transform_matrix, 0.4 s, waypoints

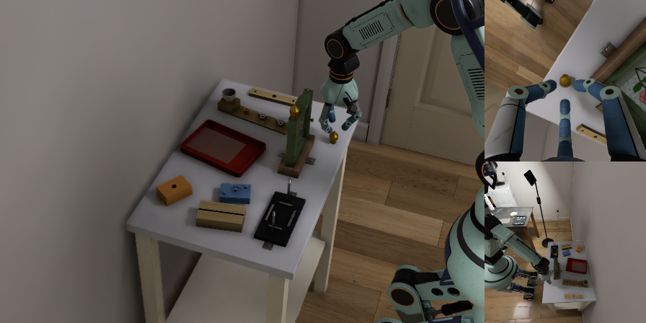R 396 -132 65, -1 0 -100, 99 13 -1, 32, tips 0 -24 147, 21 12 146, -21 12 146. Base. Camera 43 1356 1315, 28 -68 -68, -92 -39 1
matrix: -0.129 0.992 -0.010 0.396 0.992 0.129 0.002 -0.132 0.003 -0.010 -1.000 0.065; gripper: 0.032; thumb: 0.000 -0.024 0.147; index: 0.021 0.012 0.146; middle: -0.021 0.012 0.146
base: 0.000 0.000 0.000

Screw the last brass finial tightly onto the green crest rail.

matrix: -0.198 0.980 -0.002 0.396 0.980 0.198 -0.001 -0.132 -0.001 -0.002 -1.000 0.027
